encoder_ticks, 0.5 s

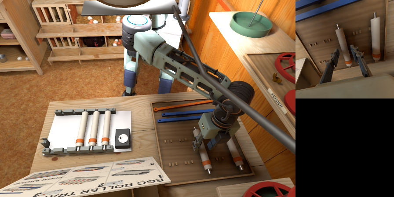R joints -2 88 85 68 -87 86 45, 547 358 52, 0 0 -100, -40 91 0, 46. Torso joints 431. Base. Camera 871 215 662, -60 -15 -78, -29 96 4
2030,3053,3016,2816,1062,3026,2560,46,431,0,0,2048

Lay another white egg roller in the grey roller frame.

2029,3064,3002,2815,1057,3008,2560,46,431,0,0,2048
